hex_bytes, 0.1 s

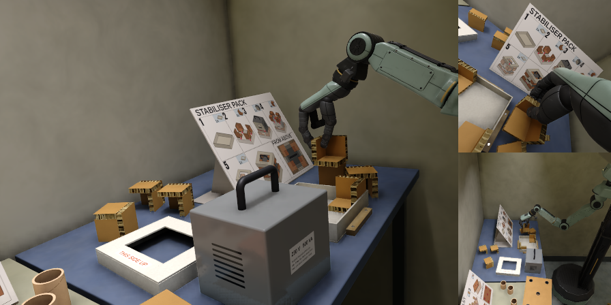R 222 205 948, 0 100 0, -79 0 62, 10, tips 20 41 149, 31 71 150, 9 71 150, -13 50 73. Base. Camera 354, -2 22 98, 99 10 0

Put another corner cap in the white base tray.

9208558188047FB7E9FFF800800800800800800800800800800800800800800800
